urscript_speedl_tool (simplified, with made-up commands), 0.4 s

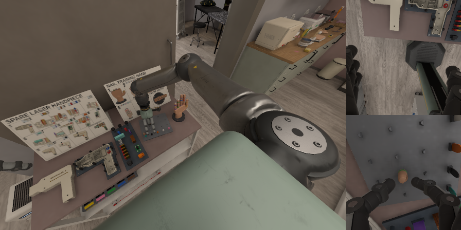R -168 694 457, 1 100 -4, 27 -5 -96, 23, tips 0 -22 145, 23 103 129, 0 20 147, -23 102 129. L -490 355 37, 0 100 0, 82 0 57, 126, tips 0 76 145, 23 -74 147, 0 -74 147, -23 -74 147. Base. Head -35 53. Camera 745, 0 80 60, 100 0 0

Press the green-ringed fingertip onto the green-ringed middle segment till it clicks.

right: speedl(in_tool([0.002, -0.002, 0.039, 0.01, 0.00, -0.01]), a=5)
right: rq_move(221)
right: set_thumb([0.000, 0.008, 0.000])
right: set_index([0.000, 0.000, 0.000])
right: set_middle([0.000, -0.012, 0.000])
right: set_ring([0.000, 0.003, -0.001])
left: speedl(in_tool([0.000, 0.000, 0.000, 0.00, 0.00, 0.00]), a=5)
left: rq_move(0)
left: set_thumb([0.000, 0.000, 0.000])
left: set_index([0.000, 0.000, 0.000])
left: set_middle([0.000, 0.000, 0.000])
left: set_ring([0.000, 0.000, 0.000])
set_base([0.000, 0.000, 0.000])
set_head([0.00, 0.00])
